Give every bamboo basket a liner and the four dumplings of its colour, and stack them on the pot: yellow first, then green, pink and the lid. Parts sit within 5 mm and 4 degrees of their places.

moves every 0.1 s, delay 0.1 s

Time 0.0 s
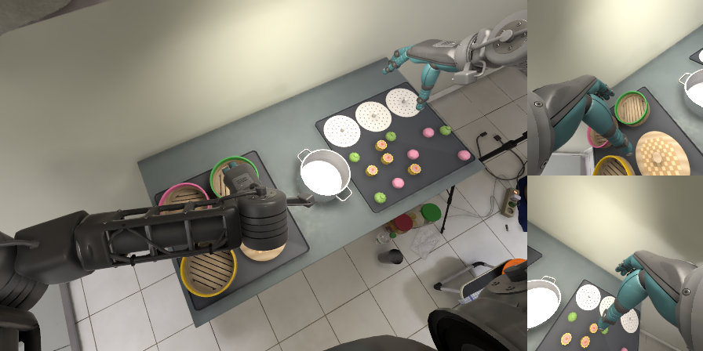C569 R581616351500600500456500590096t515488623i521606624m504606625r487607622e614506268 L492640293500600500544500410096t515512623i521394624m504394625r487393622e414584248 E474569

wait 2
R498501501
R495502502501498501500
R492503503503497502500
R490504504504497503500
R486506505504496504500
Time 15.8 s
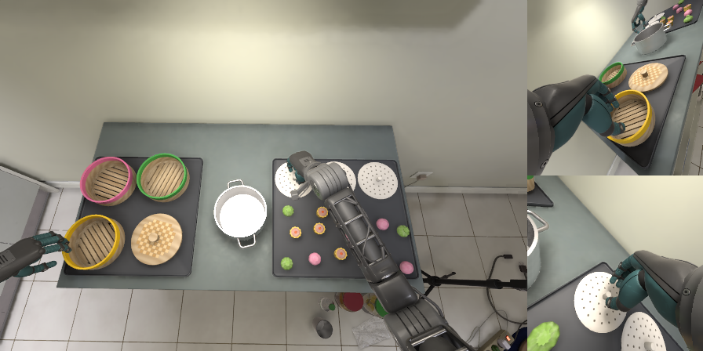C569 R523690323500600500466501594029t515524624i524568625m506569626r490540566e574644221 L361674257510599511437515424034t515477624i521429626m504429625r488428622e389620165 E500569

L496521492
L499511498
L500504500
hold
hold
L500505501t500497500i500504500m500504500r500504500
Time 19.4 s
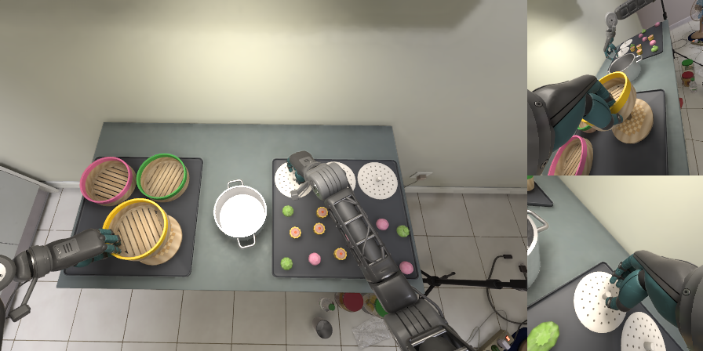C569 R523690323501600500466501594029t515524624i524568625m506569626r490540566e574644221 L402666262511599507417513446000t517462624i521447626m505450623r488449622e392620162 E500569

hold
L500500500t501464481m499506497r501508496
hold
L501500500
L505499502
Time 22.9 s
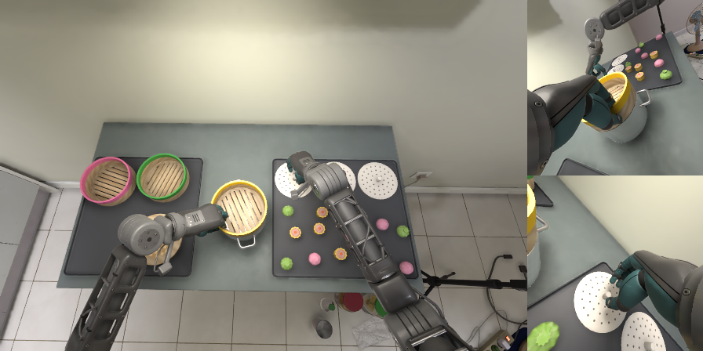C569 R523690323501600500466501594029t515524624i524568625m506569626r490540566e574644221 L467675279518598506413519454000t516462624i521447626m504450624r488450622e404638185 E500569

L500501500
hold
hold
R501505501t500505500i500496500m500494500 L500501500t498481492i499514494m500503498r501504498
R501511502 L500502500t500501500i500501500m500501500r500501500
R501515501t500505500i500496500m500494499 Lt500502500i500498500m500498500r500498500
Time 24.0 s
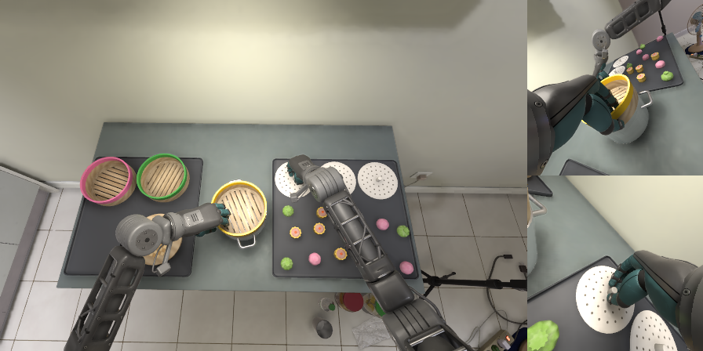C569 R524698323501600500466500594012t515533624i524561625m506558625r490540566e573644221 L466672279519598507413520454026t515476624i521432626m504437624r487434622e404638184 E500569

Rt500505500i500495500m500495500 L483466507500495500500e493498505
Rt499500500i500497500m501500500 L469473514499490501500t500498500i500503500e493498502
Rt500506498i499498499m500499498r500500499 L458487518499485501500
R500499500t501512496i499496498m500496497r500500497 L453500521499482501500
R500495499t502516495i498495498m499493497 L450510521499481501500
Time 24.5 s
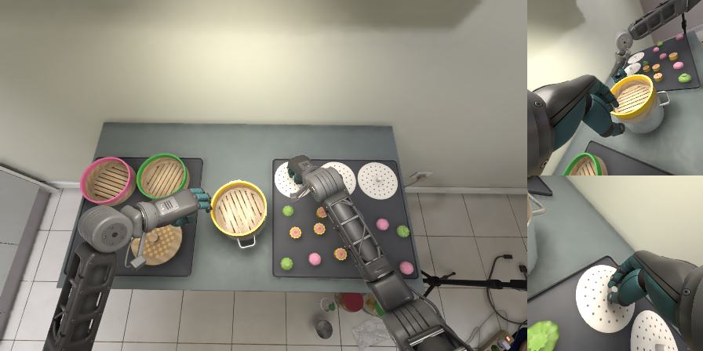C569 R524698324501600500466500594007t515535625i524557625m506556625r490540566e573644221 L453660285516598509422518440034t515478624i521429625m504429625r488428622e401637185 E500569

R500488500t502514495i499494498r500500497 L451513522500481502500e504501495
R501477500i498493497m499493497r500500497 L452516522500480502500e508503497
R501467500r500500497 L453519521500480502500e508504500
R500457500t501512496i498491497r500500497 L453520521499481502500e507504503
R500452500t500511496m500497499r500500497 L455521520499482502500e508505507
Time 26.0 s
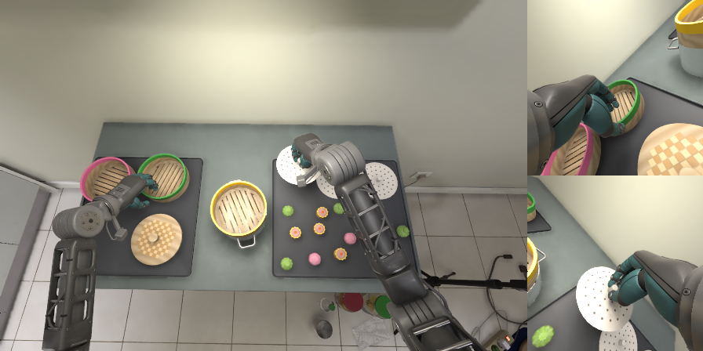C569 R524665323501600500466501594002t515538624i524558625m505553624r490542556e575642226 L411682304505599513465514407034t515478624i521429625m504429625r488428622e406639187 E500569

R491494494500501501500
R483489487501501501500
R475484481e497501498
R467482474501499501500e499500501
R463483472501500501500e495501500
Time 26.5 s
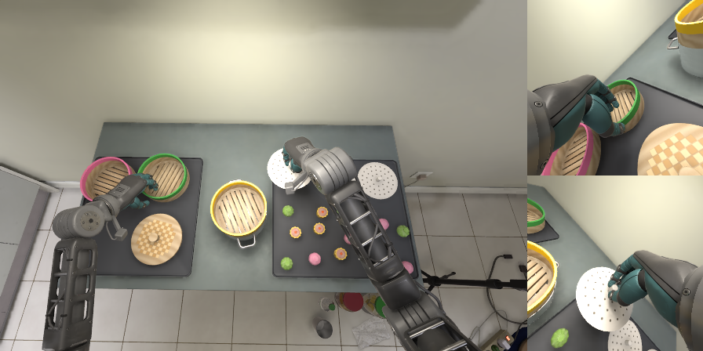C569 R515659317500600501467499594002t515538624i524558625m505553624r489543556e573643225 L411682303505599513465514407034t515478624i521429625m504429625r488428622e406639187 E500569

R460487469502500501500e496501502
R458491468502500502500e495501502
R459495468m501498499r500501500e495499505
R458497469501500502500e495497509
R459502470e494498508
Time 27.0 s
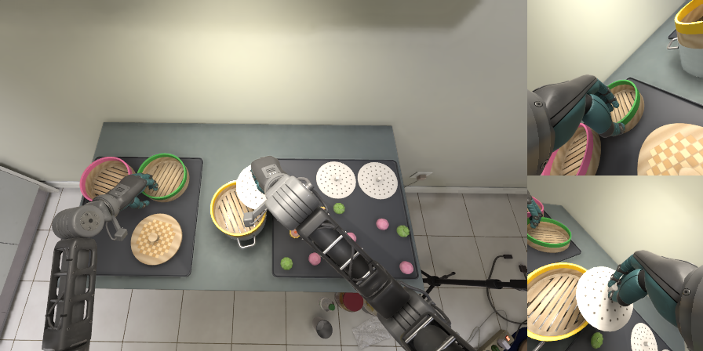C569 R494654301497600504467496594003t515538624i524558625m506553624r489543556e571643226 L411682303505599513465514407034t515478624i521429625m504429625r488428622e406639187 E500569

R463510472501499501500e489502499
R475521480501499501500e492504491
R488529490e500504489
R497531498
R500529500
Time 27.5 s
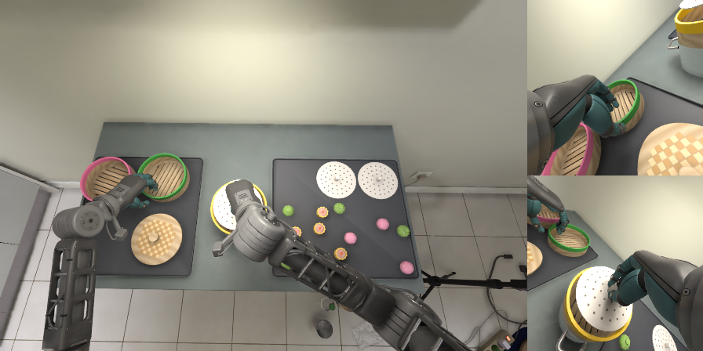C569 R480663291496600506466493594003t516538624i525558625m506553624r489544556e568643225 L411682303505599513465514407034t515478624i521429625m504429625r488428622e406639187 E500569

R500528500i497489496m500499499 L500500500
R500527500
R500522500
R500516500i498490497
R500508500
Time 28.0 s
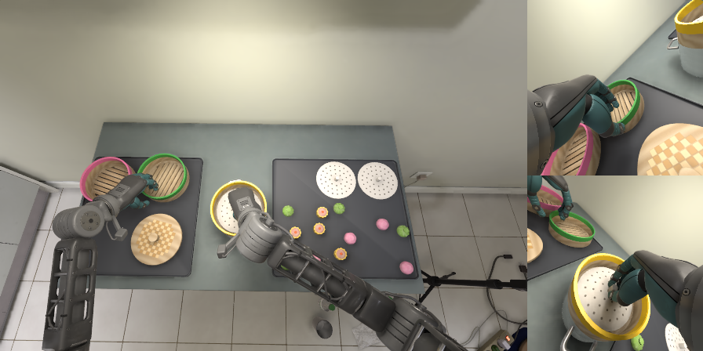C569 R480677291496600506466493594003t516538624i524558625m506553624r489544556e570644222 L411682304505599513465514407034t515478624i521429625m504429625r488428622e406639187 E500569

Ri497489496m500498500
hold
hold
R500500500
Rt501508497i498492497m500499499
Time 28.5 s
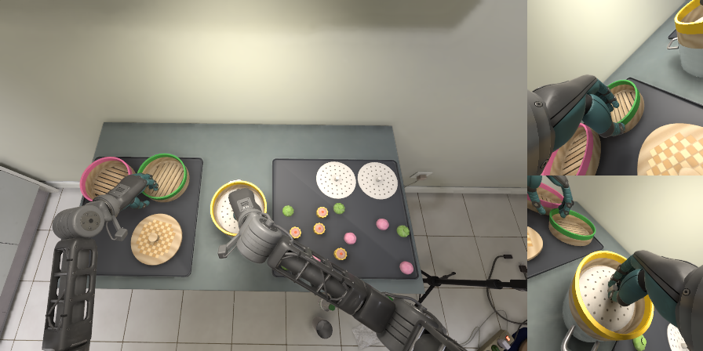C569 R480678291496600506466493594003t515538624i524558626m506553625r489544556e570644221 L411682303505599513465514407034t515478624i521429625m504429625r488428622e406639187 E500569

Rt500503499i500497499m500499500
R500501500t500499500i500501500m500501500
Rt500497500i500503500m500504500
R500500500t500495500i500505500m500506500
R500494500t500482500i501515499m500520500r500498504
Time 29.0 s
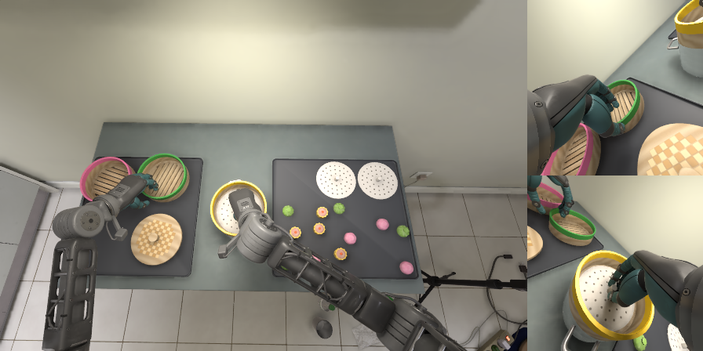C569 R480678291496600506466493594008t515535624i524561626m506555624r489544556e570644221 L411682303505599513465514407034t515478624i521429625m504429625r488428622e406639187 E500569

R500486500t500478501i500520500m500522501r501497506
R500475500m500520501r501497507
R502467500i499508500r500499505e498498509
R511462501500499499500t500497500r500500504e505496511
R524463502500498498500
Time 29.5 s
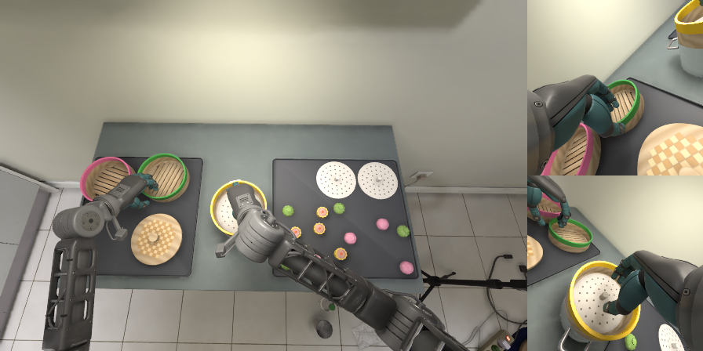C569 R481667291496600506466493594052t515513625i524581626m506580626r490540564e569644223 L411682303505599513465514407034t515478624i521429625m504429625r488428622e406639187 E500569

R539477502501495496500r500500502
R549494501501493495500
R553505501501492494500
R553509502501492494500
R551513503501492494500
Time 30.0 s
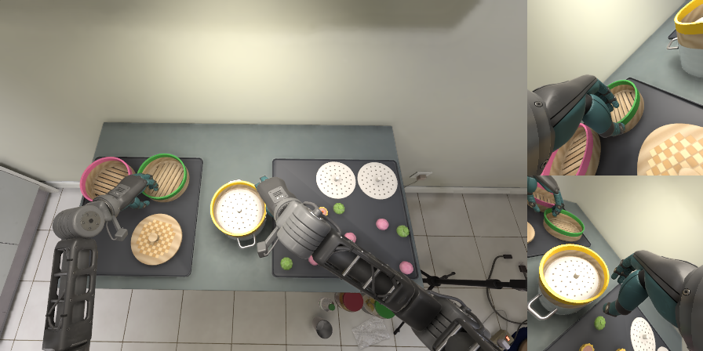C569 R504660292503600507456495589053t515513625i524581625m506580626r490540566e586640223 L411682303506599513465514407034t515478624i521429625m504429625r488428622e406639187 E500569

R550518502501492494500
R548524502501492494500
R546527502501493495500e541472489
R544530502501493495500
R542533502501493494500
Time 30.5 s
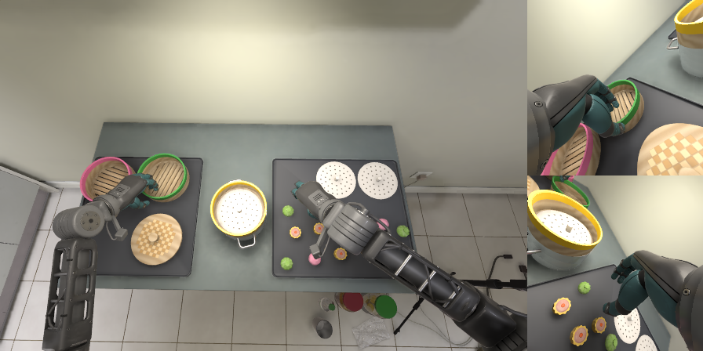C569 R530671293512599511443498582053t515513625i524581625m506580626r490540566e611627216 L411682303506599513465514407034t515478624i521429625m504429625r488428622e406639187 E500569

R533535501501494495500
R524535501500496497500
R513528500500498499500
R506518500
R501509500
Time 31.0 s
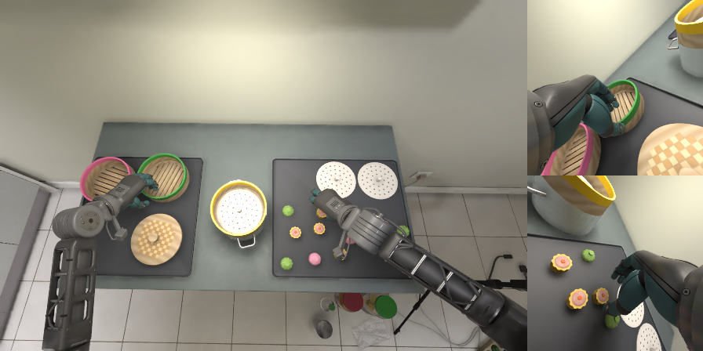C569 R544687293517598512437501577053t515513625i524581625m506580626r490540566e619619212 L411682303505599513465514407034t515478624i521429625m504429625r488428622e406639187 E500569

hold
hold
hold
R500505499t500505500i500495500m500495500
R500512499
R500517499t500505500i500495500m500495500
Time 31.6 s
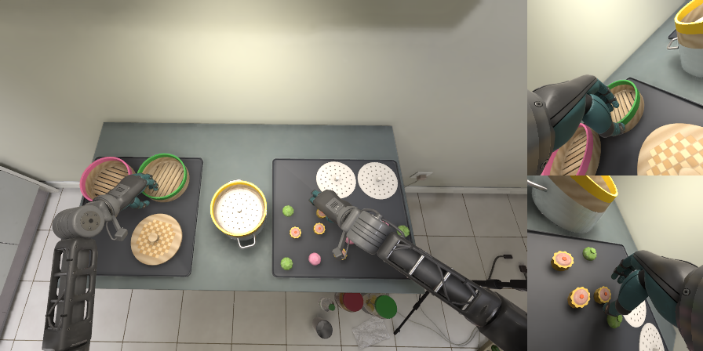C569 R544689293517598513437501577051t515513625i524580625m506580626r490540566e619620212 L411682303505599513465514407034t515478624i521429625m504429625r488428622e406639187 E500569

R500519500t500505500i500495500m500495500
R500515500i500495500m500495500
R500510500t500504500i500495500m500495500
R500505500t500504500i500495500m500495500
Rt500505500i500495500m500495500
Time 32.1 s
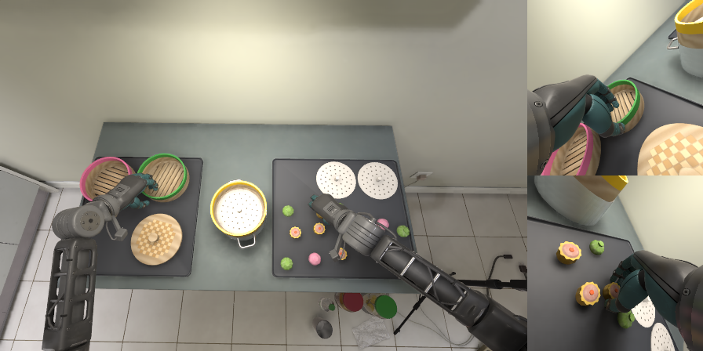C569 R544697293517598512437501577036t515521625i524572626m506571626r490540566e616623211 L411682303505599513465514407034t515478624i521429625m504429625r488428622e406639187 E500569

Rt499505500i500494500m500495500
R500500500t499500500i500494500m500494500
Rt500503499i500499499m500498499
R500499500t501509498i499498499m500497498r500500499
R500494500t502515497i499498499m500497498r500500497
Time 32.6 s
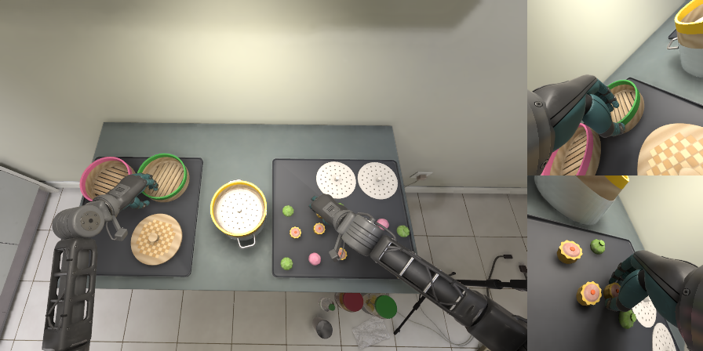C569 R544698293517598513437501577029t515522625i524565626m506566626r490540566e616623211 L411682303505599513465514407034t515478624i521429625m504429625r488428622e406639187 E500569

R500485500t501514497i499495499m500495498
R498471501500499500500m500494498r500500497
R493460501500497500500i499493498r500500497
R481455502500494500500m500493498
R468457503500490500500r500500497
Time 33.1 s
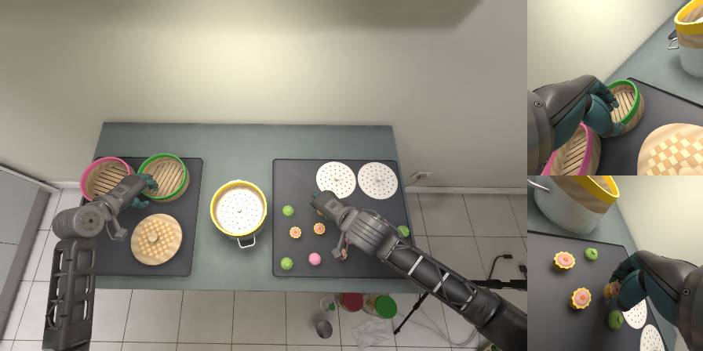C569 R543687293516598513435500576027t516525624i524567625m506567625r490540562e619620212 L411682303506599513465514407034t515478624i521429625m504429625r488428622e406639187 E500569

R459461504500488500500
R456465505500487499500i499494499r500501497
R453469505499487500500
R451471506499487500500
R449476506500487500500r500501498
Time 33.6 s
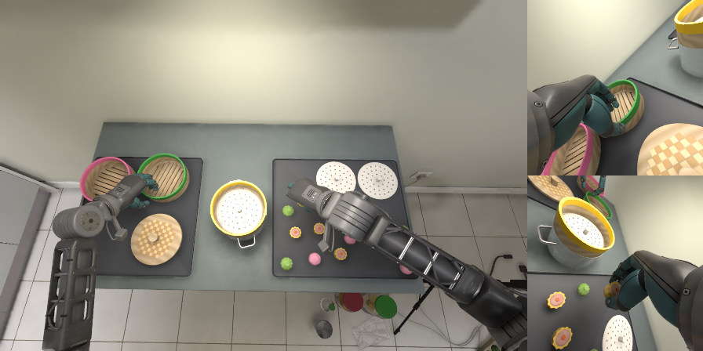C569 R522667296514598516421501561027t516525624i524567626m506567626r490541558e611624226 L411682303505599513465514407034t515478624i521429625m504429625r488428622e406639187 E500569

R447481506500487500500
R445488506500487501500
R446496506500488501500
R456515505500491500500
R468532504500494500500
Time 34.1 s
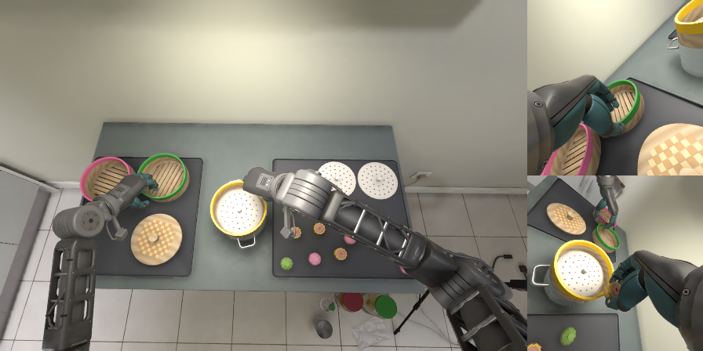C569 R494659299509598518409501541027t516525624i524567626m506567626r490542556e591629243 L411682304505599513465514407034t515478624i521429625m504429625r488428622e406639187 E500569

R484540501
R495538500
R501527500
R501516500
R501507500
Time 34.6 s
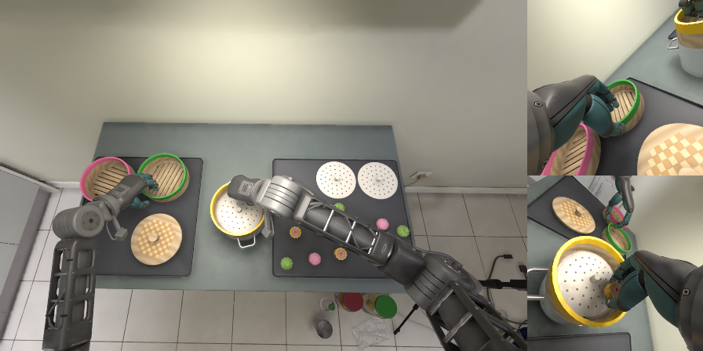C569 R485675300508598519407501536027t516525624i524567626m506567626r490542556e583633243 L411682303505599513465514407034t515478624i521429625m504429625r488428622e406639187 E500569

hold
hold
R500500500
Rt500509498i499496499m500495498r500501500
Rt500503500i500498500m500498500r500501500
R500501500t500499500i500501500m500501500r500499500
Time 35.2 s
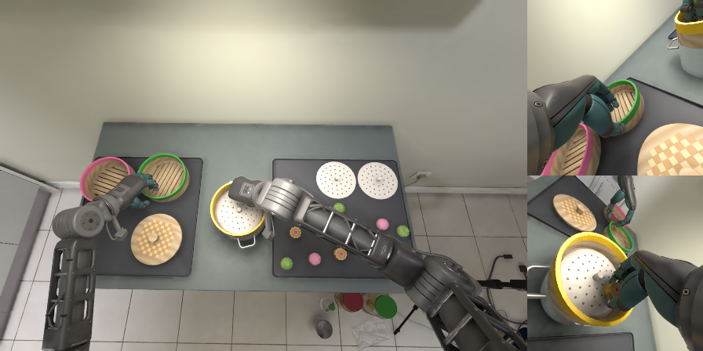C569 R485677300508598519407501536027t516525624i524567626m506567626r490542556e583633242 L411682303505599513465514407034t515478624i521429625m504429625r488428622e406639187 E500569

Rt500497500i500503500m500503500r500499500
R500500500t500495500i500506500m500505500
R500495500t500487499i500515499m500515499r500499504
R500488500t500490500i500512500m500512500r500499505
R500477501t500494500i500507500r500500507
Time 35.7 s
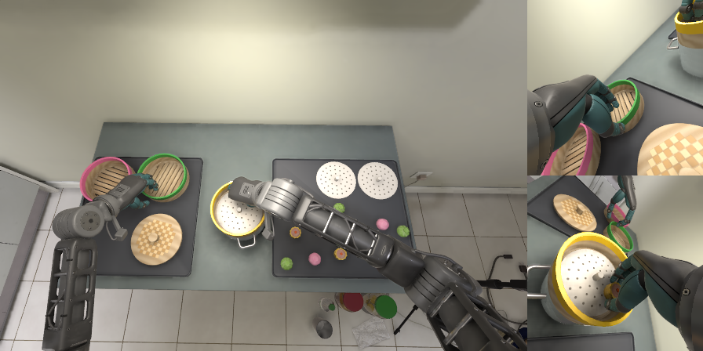C569 R485677300508598519407501536040t515518625i524573626m506573626r490542557e583633242 L411682303505599513465514407034t515478624i521429625m504429625r488428622e406639187 E500569

R502468500500499500500m500501500r500499506
R510463497500497500500
R520464493500495499500r500499503
R534477487500490499500
R544493484500486500500
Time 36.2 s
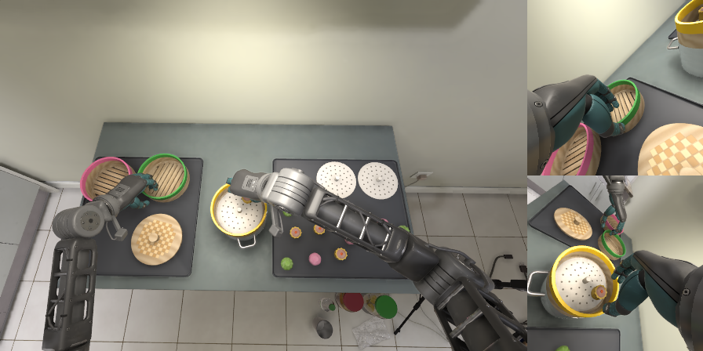C569 R489661299508598519405501532053t515512625i524581626m506581625r490540565e588629245 L411682303505599513465514407034t515478624i521429625m504429625r488428622e406639187 E500569

R550505482500484500500
R549510482499483500500
R547515484499483500500
R545520485500483500500
R544525485500483500500
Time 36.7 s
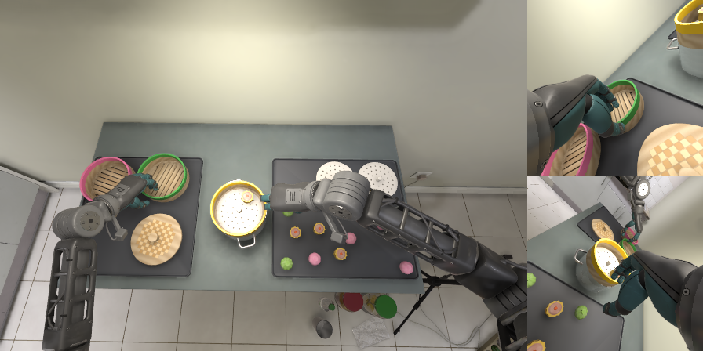C569 R513662290502598521400501504053t515512625i524581626m506581625r490540566e613617236 L411682304506599513465514407034t515478624i521429625m504429625r488428622e406639187 E500569

R542528485499483500500
R540531486499483500500
R538533487500484500500
R530534490500488499500
R521533493500492499500
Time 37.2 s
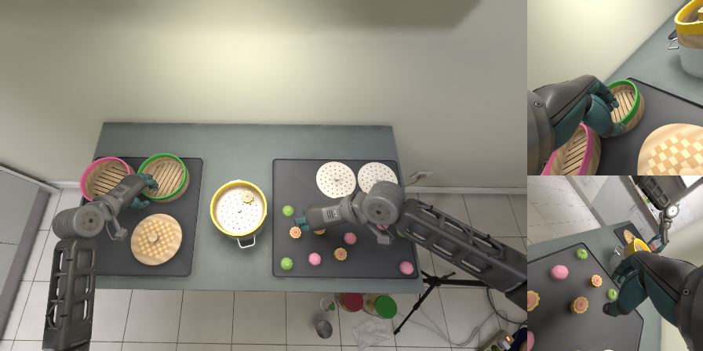C569 R535677282495598520403500474053t515512625i524581626m506581625r490540566e626607226 L411682303506599513465514407034t515478624i521429625m504429625r488428622e406639187 E500569

R510526496500495500500
R504517498
R501508500
hold
R500500500
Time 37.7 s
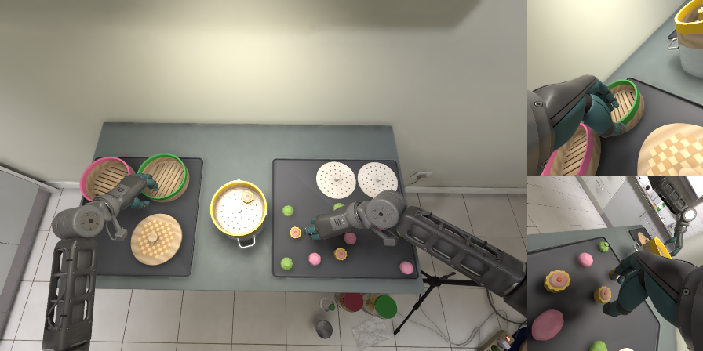C569 R541689280493598519406500466053t515512625i524581626m506581625r490540566e625608224 L411682303505599513465514407034t515478624i521429625m504429625r488428622e406639187 E500569

hold
R500501500t500505500i500495500m500495500
R500506500
R500511500i500495500m500495500
R500516500t499504500i500494500m500495500
R500518500t499504500i500494500m500495500
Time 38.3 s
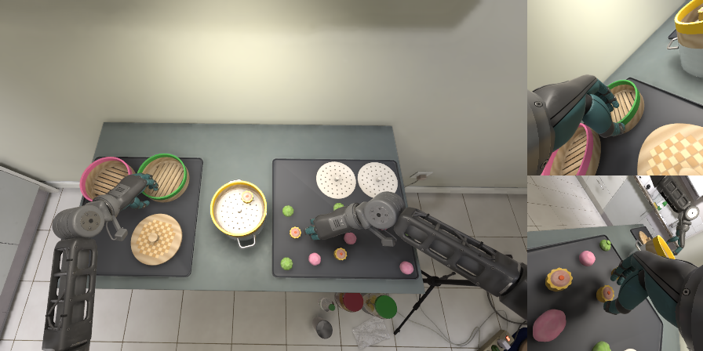C569 R541692280493598519406500466044t516517625i524575626m506575625r490540566e624609224 L411682303505599513465514407034t515478624i521429625m504429625r488428622e406639187 E500569

R500516500t500504500i500494500m500495500
R500511500t500505500i500494500m500495500
R500505500t500505500i500494500m500495500
Rt500505500i500494500m500495500
Rt500500499i500498500m500495500
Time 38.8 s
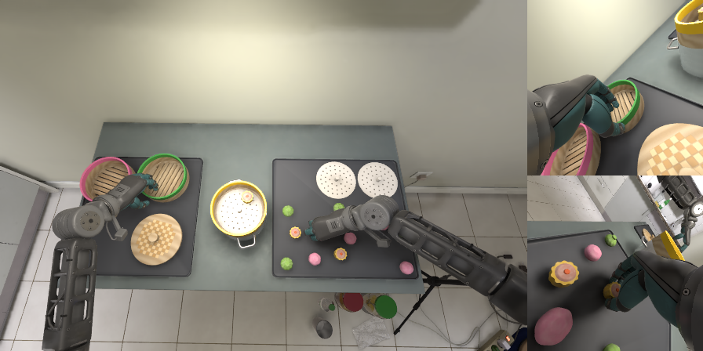C569 R541698280493598519406500466030t515522625i524567626m506568625r490540566e622613224 L411682303505599513465514407034t515478624i521429625m504429625r488428622e406639187 E500569

Rt500503499i500497499m500499499
Rt501508499i499495499m500498499r500500499
R500499500t501514497i499494498m500497498r500500497
R500493500t501515497i499493498m500496498
R500485500m500495498r500500497
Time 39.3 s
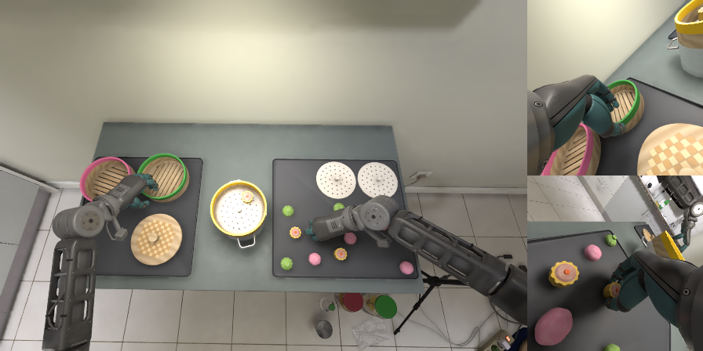C569 R541697280493598519406500466028t515523624i524566626m506566625r490540564e622612224 L411682303505599513465514407034t515478624i521429625m504429625r488428622e406639187 E500569

R498471501500499500500i499492498r500500497
R494460502500497500500
R482455505500493500500r500500497
R471456507500487500500
R461459510500483500500t502513498r500501497
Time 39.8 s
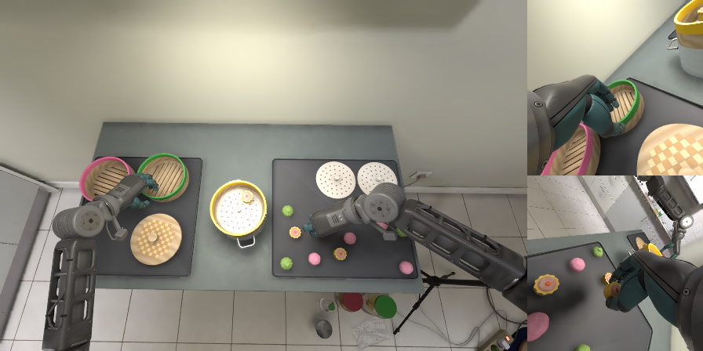C569 R536679281492598519409500459027t514524624i524566626m506566625r490540560e624608226 L411682303506599513465514407034t515478624i521429625m504429625r488428622e406639187 E500569

R457463511500482500500
R454468511500481500500e466511543
R452473511499481500500t502513497r500501498
R449478513499481500500
R447484513500482500500
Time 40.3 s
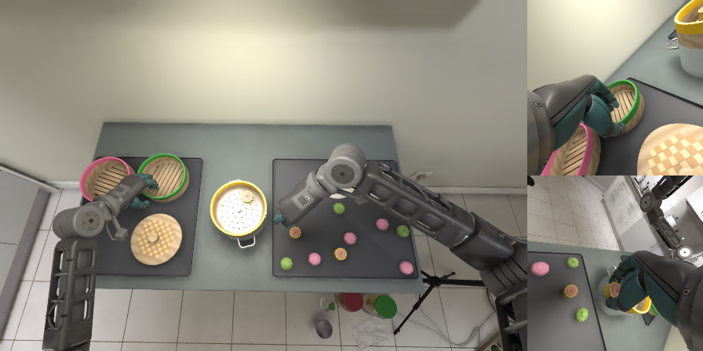C569 R512662287486598515427500431027t515524625i524566626m506566625r490542557e609614246 L411682304505599513465514407034t515478624i521429625m504429625r488428622e406639187 E500569

R445490513500482500500r500501499
R445494513500481500500
R445496514501481500500
R446500513501483500500
R456516511500488500500
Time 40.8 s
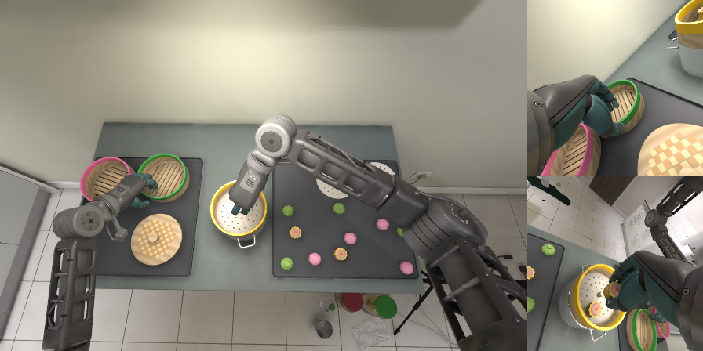C569 R483658294482598509455500411027t515524625i524566626m506566625r490543556e578615266 L411682304505599513465514407034t515478624i521429625m504429625r488428622e406639187 E500569

R468532508500492500500
R484540504
R495538501
R501528500
R501517500
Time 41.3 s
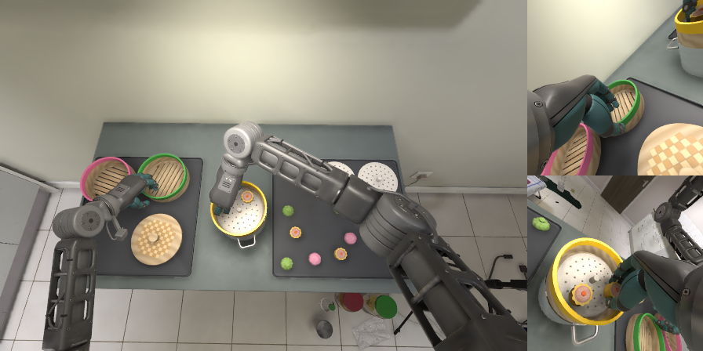C569 R472674297481598507464500407027t515524625i524566626m506566625r490543556e558616269 L411682303505599513465514407034t515478624i521429625m504429625r488428622e406639187 E500569

R500507501
hold
hold
Rt502510498i499493498m500496499
R500501500t501503500i500498500m500499500
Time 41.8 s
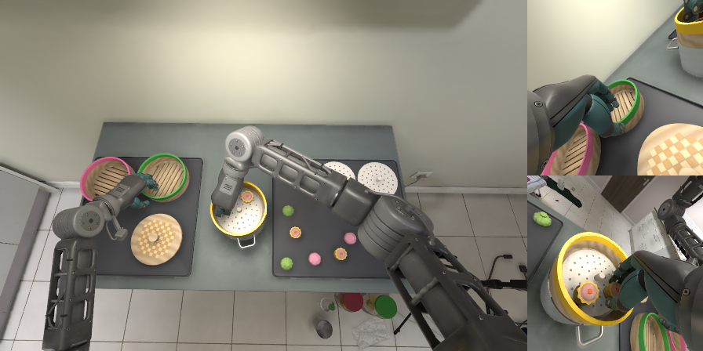C569 R472677297481598507464500407027t515524625i524566626m506566625r490543556e557617268 L411682303505599513465514407034t515478624i521429625m504429625r488428622e406639187 E500569

Rt500499500i500501500m500501500
R500500500t500497500i500503500m500503500
R500495500t500495500i500505500m500505500
R500488500t500487499i500516499m500514500r500498505
R500477500t500491499i499513499m500511500r500497506e506492506
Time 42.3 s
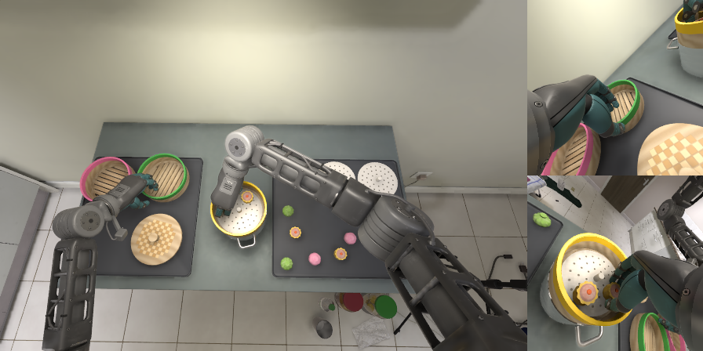C569 R472676297481598507464500407036t515520625i525570626m506570625r490543556e557617268 L411682303505599513465514407034t515478624i521429625m504429625r488428622e406639187 E500569

R502469499t500495500m500508500r500498508e509490508
R510463497499501499500i499501500r500499506e517491506
R520464492498502498500r500500504e525494503
R533477488498505496500
R543492484497507495500
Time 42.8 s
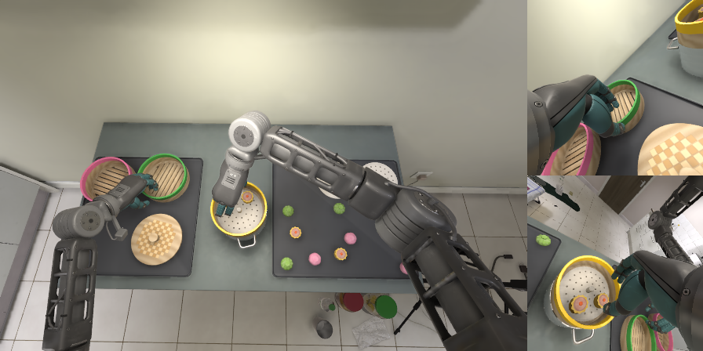C569 R477659295483598507462500408053t515512625i524581625m506580625r490540565e565613270 L411682303506599513465514407034t515478624i521429625m504429625r488428622e406639187 E500569

R548501481496508494500r500500501
R548503481495508493500
R547505482495507493500
R546510483495507494500
R543518484496508494500
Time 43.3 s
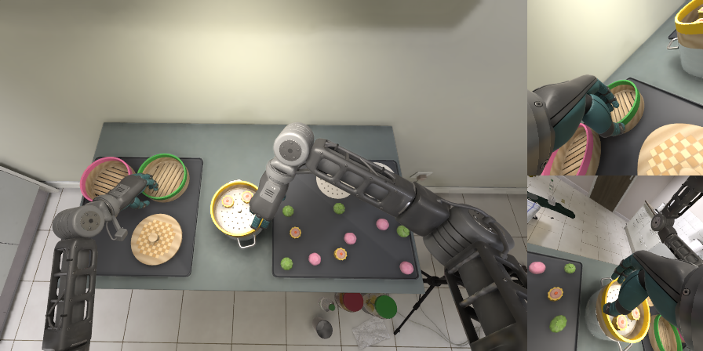C569 R503660285495600502449499414053t515513625i523580625m506580625r490540566e587615263 L411682304506599513465514407034t515478624i521429625m504429625r488428622e406639187 E500569

R539527485496508493500
R531536488496508493500e520502483
R523543492496507494500e510505487
R515544495497506495500e502508490
R509540496498504497500
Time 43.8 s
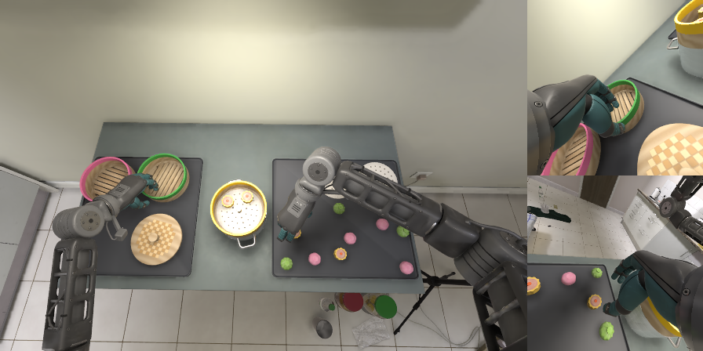C569 R519675279506600495438500421053t515513625i523580625m506580625r490540566e601616253 L411682303506599513465514407034t515478624i521429625m504429625r488428622e406639187 E500569

R504528498
R502518499
R501508501
hold
hold
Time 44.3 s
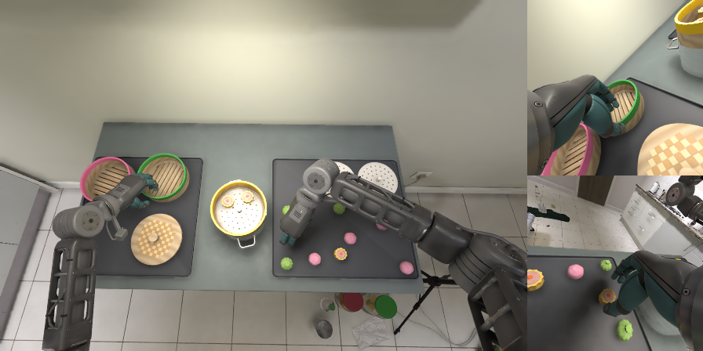C569 R522689277508599493436500424053t515513625i523580625m506580625r490540566e599619250 L411682303505599513465514407034t515478624i521429625m504429625r488428622e406639187 E500569

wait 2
R500506500t500505500i500495500m500495500
R499512500
R499517499i500495500m500495500
R499518500t500505500i500495500m500495500
R500515500t500505500i500495500m500495500
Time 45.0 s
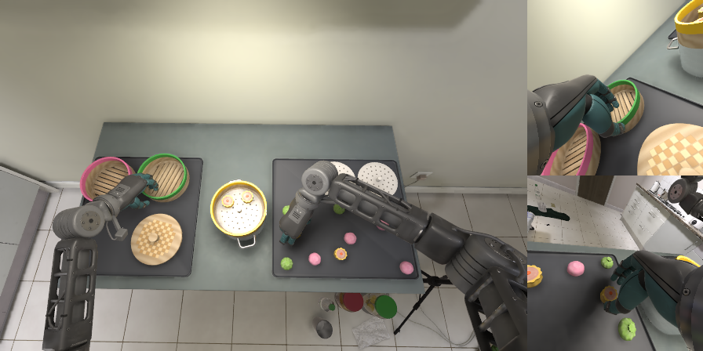C569 R522693277508599493436500424044t515517625i523576625m506576625r490540566e598621250 L411682303505599513465514407034t515478624i521429625m504429625r488428622e406639187 E500569

R500511500i500495500m500495500
Rt500505500i500495500m500495500
R500502500t500505500i500495500m500495500
Rt500505500i500495500m500495500
Rt500501500i500495500m500495500
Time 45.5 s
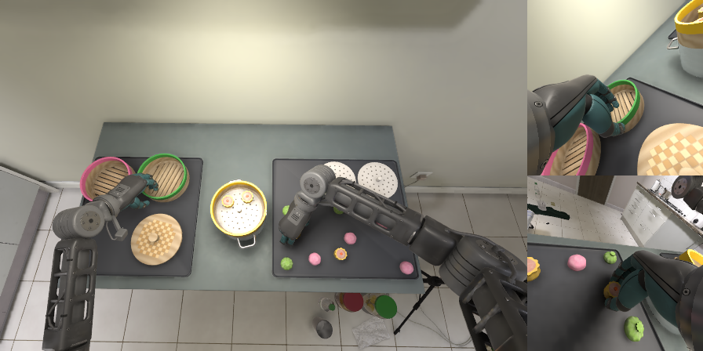C569 R522698277508599493436500424030t515523625i524568625m506568625r490540566e596622250 L411682303505599513465514407034t515478624i521429625m504429625r488428622e406639187 E500569

Rt500505498i500498499m500499499
R500499500t500510498i500497499m500498499r500501498
R500494500t501515496i499496498m500497498r500500497
R500486500t501513497m500495498
R500474501i499494499m500494498r500500497
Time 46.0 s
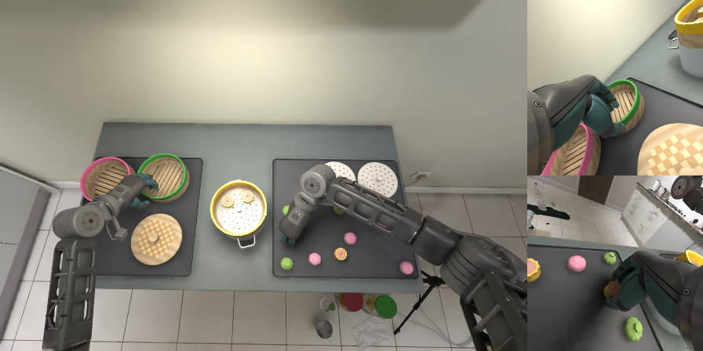C569 R522696277508599493436500423027t515526624i524567625m506568625r490540564e596622250 L411682303505599513465514407034t515478624i521429625m504429625r488428622e406639187 E500569

R498462501i499493499m500493498r500500497
R493453502
R488450503r500500497
R482451505e495488517
R475454506
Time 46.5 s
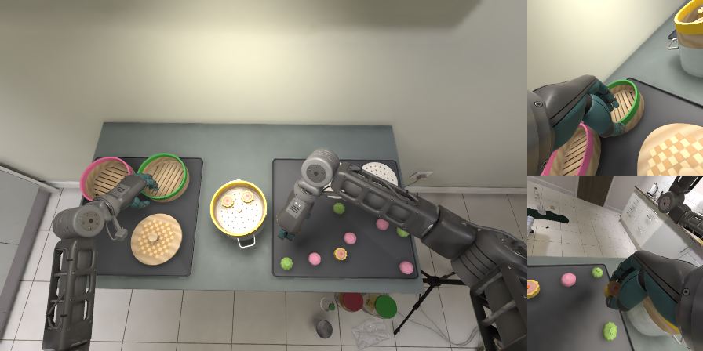C569 R518674278508599493436500424027t515525624i524567626m506567625r490540560e600617252 L411682303505599513465514407034t515478624i521429625m504429625r488428622e406639187 E500569

R466462508m500494498r500501497
R458471510
R452483511
R452495512500499500500r500501499
R462517510
